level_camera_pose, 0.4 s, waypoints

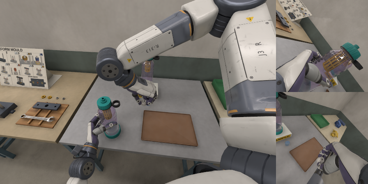R 24 360 318, 1 100 1, 98 -1 20, 15, tips 15 31 124, 24 61 125, 6 61 125, -10 42 56, -22 42 51. L -148 497 331, 71 -3 70, 70 1 -71, 78, tips 16 3 126, 21 -90 127, 4 -89 125, -12 -89 122, -27 -89 109. Base. Head -25 44. Camera 633, 0 69 72, 100 0 0
R506590330501600501598499520015t500500500i500500500m500500500r500500500l500500500 L463624333571497570570501429078t500500500i500500500m500500500r500500500l500500500 B500500500 E500500

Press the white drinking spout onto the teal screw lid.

R484579331501600501593499536000t502521492i498488496m499489495r500499501l501499500 L463625333571497570570501429062t497475502i499510500m500510498r501507500l500503501
